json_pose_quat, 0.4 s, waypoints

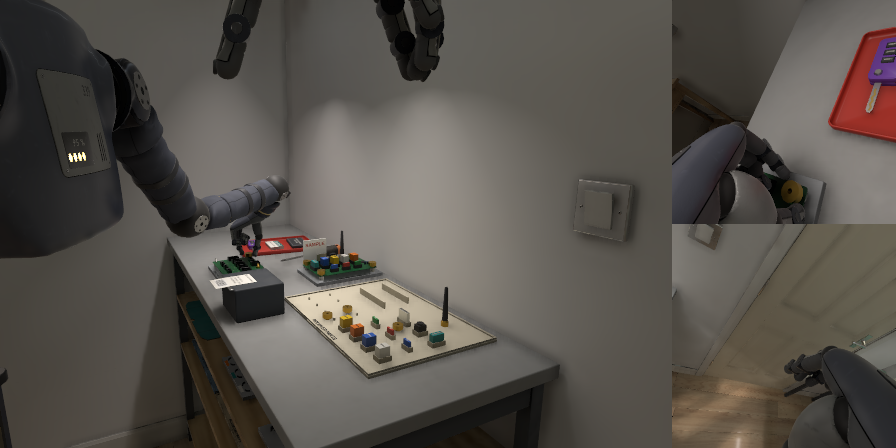R 400 -269 454, 0 0 -100, 100 0 0, 96, tips 15 -12 123, 21 106 124, 4 106 125, -13 107 122, -28 104 102. L 212 746 45, 0 0 -100, 93 -37 0, 15, tips 15 -25 125, 15 -68 125, 6 -43 74, -10 -40 66, -22 -39 59. Base. Camera 390 -574 414, 6 97 -21, 100 -6 0
{"right": {"position": [0.400, -0.269, 0.454], "rotation": [0.000, -0.707, -0.707, 0.000], "gripper": 0.096, "thumb": [0.015, -0.012, 0.123], "index": [0.021, 0.106, 0.124], "middle": [0.004, 0.106, 0.125], "ring": [-0.013, 0.107, 0.122], "little": [-0.028, 0.104, 0.102]}, "left": {"position": [0.212, 0.746, 0.045], "rotation": [0.000, 0.829, 0.559, 0.000], "gripper": 0.015, "thumb": [0.015, -0.025, 0.125], "index": [0.015, -0.068, 0.125], "middle": [0.006, -0.043, 0.074], "ring": [-0.010, -0.040, 0.066], "little": [-0.022, -0.039, 0.059]}, "base": [0.000, 0.000, 0.000]}

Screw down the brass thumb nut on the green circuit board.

{"right": {"position": [0.400, -0.270, 0.454]}, "left": {"position": [0.212, 0.745, 0.044], "rotation": [0.002, 0.827, 0.562, -0.001], "gripper": 0.007, "thumb": [0.015, -0.034, 0.125], "index": [0.015, -0.061, 0.126], "little": [-0.021, -0.039, 0.059]}, "base": [0.000, 0.000, -0.001]}
